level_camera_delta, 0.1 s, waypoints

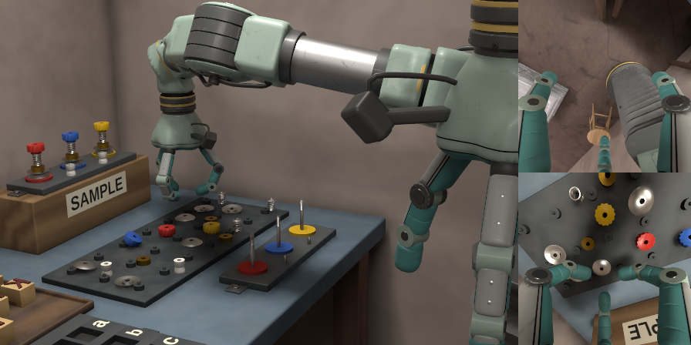R -141 414 1300, 0 100 0, -99 0 -14, 41, tips 0 -29 133, 24 14 132, -24 14 132. L 148 210 447, 0 100 0, -59 0 81, 142, tips 0 82 147, 71 -41 147, -71 -41 147. Base. Camera 468, -1 28 96, 100 2 0

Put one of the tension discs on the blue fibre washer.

R500501505500489500501t500500500i501501500m499500500 L500500500500500500500 B500500500
